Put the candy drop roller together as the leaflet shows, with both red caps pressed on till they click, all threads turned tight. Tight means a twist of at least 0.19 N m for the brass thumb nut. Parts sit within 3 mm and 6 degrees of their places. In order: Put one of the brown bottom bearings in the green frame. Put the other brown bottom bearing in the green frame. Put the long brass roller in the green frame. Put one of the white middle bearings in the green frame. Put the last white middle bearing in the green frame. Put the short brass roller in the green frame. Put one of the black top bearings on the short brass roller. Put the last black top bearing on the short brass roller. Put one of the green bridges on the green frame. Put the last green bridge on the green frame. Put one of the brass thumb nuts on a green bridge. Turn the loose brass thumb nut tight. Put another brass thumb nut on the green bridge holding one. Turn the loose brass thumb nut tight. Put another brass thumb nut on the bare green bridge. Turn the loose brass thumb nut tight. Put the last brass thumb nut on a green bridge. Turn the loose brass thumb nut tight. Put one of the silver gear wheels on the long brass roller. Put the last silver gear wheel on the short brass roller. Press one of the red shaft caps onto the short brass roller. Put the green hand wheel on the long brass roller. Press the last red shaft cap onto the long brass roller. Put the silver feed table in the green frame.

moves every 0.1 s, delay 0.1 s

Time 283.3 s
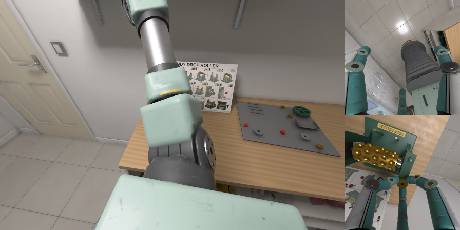C542 R479604409500600499413501549019t500483646i515509646m485509646e484500354 L394537245500600500518500598142t500582647i571459647m429459647e415497180 E420542

R500498499500576500500
R500497499501555500500
R500498499501531500500
Ri483488489m520488488
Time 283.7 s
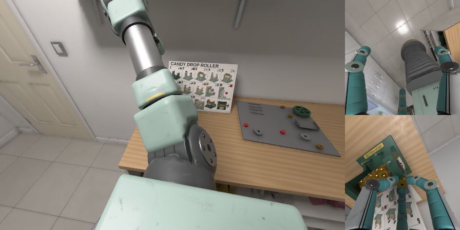C542 R479604409500600499472501596019t500483646i513510646m484508646e473503352 L394537245500600500518500598142t500582647i571459647m429459647e415497180 E420542

R501498499
hold
hold
R501498499500498500500t500509496i491494495m511494494
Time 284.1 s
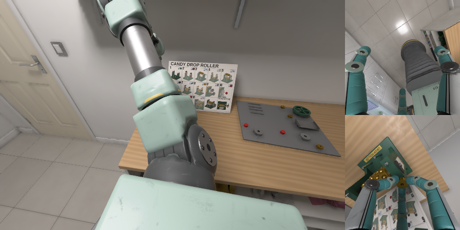C542 R479604409500600499477501597019t500483646i513510646m483508646e471504352 L394537245500600500518500598142t500582647i571459647m429459647e415497180 E420542

R501498499500497500500t500501500i499500500m501500500
R501498498500497500500t500499500i501501500m499501500
R501498498500493500500t500497500i502501500m498501500
R501498498500473500500t500497499i503501499m498502499
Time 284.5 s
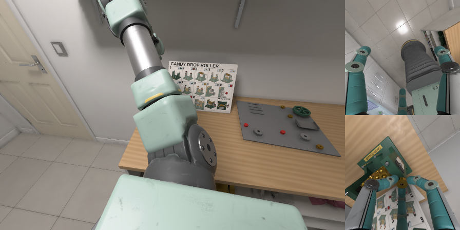C542 R479604409500600499475501597023t500481647i514511646m481509647e472504352 L394537245500600500518500598142t500582647i571459647m429459647e415497181 E420542

R502498499500450501500t500495500i505502500m497503500
R502498499500431501500i505501500
R502498499500423501500
R501498498500421500500i503500500m500501500
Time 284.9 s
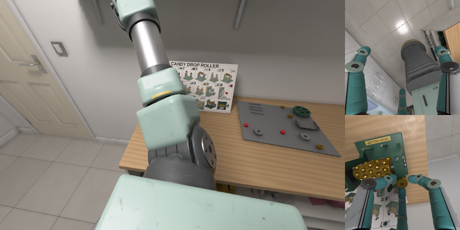C542 R479604409500600499429501571031t500476647i519513646m479511647e478501353 L394537245500600500518500598142t500582647i571459647m429459647e415497180 E420542

R500498498500421500500
R500498499500420500500
R500499499500420501500
R501498499500420501500
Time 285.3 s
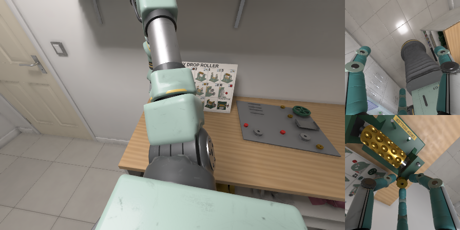C542 R479604409500600499402500479033t500476647i521513646m479512647e493500356 L394537245500600500518500598142t500582647i571459647m429459647e415497180 E420542

R501499499500421501500
R501498499501421500500
R501499498501421500500
R501498498501420500500
